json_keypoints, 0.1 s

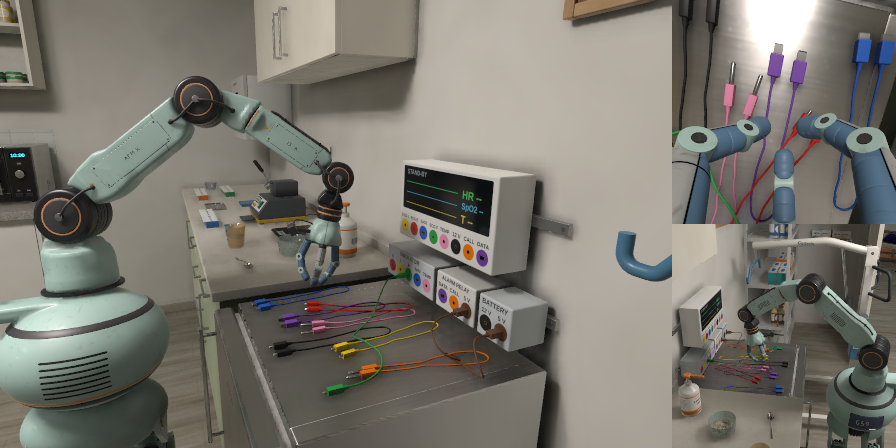R -182 -509 106, 0 24 -97, 94 -32 -8, 26, tips 0 -21 146, 18 10 146, -18 11 146. Base. Camera -1095 -196 483, 90 -36 -24, -38 -93 0
{"arm": {"points": [-182.0, -538.1, 222.1, -203.9, -501.3, 107.7, -160.3, -516.2, 103.9], "thumb": [0.0, -21.4, 146.2], "index": [18.2, 10.2, 146.2], "middle": [-18.3, 10.5, 146.5]}, "base": [0.0, 0.0, 0.000]}

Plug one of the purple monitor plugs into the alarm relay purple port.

{"arm": {"points": [-182.9, -537.6, 212.7, -205.6, -490.0, 102.5, -159.9, -495.8, 100.2], "thumb": [0.0, -20.9, 146.6], "index": [18.3, 10.8, 147.0], "middle": [-18.9, 10.9, 146.6]}, "base": [0.0, -0.1, 0.000]}
